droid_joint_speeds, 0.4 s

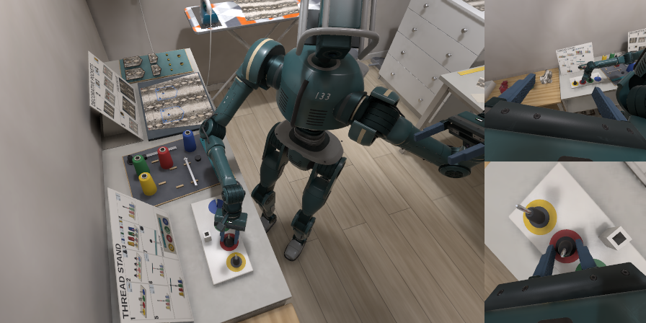R joints 44 12 -66 82 -146 75 31, 505 5 41, 31 16 -94, 48 -88 1, 40. L joints 138 127 -60 125 -40 94 -32, 172 386 550, 78 -54 -33, -63 -68 -38, 110. Torso joints 496. Base. Camera 830 314 1080, -48 -38 -79, -63 77 1

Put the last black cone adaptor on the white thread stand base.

[0.02, 0.03, 0.02, 0.09, 0.03, 0.08, 0.02, 0.64, 0.00, 0.00, 0.00, 0.00, 0.00, 0.00, 0.00, 0.00, 0.000, 0.000, 0.000, 0.000]
